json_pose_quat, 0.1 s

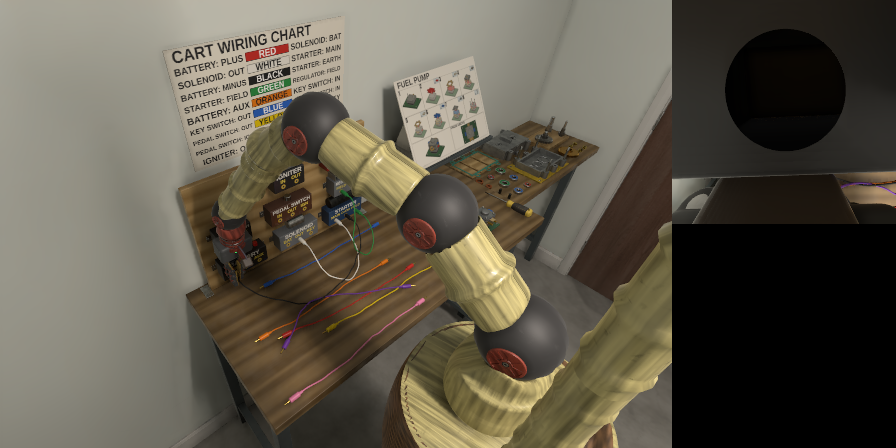R 749 23 970, 19 -4 -98, -20 -98 0, 11. Camera 45 434 1833, 47 -59 -65, -78 -63 1
{"arm": {"position": [0.749, 0.023, 0.970], "rotation": [0.009, 0.990, -0.101, 0.097], "gripper": 0.011}}

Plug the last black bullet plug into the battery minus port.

{"arm": {"position": [0.751, 0.023, 0.970], "rotation": [0.011, 0.990, -0.100, 0.100], "gripper": 0.026}}
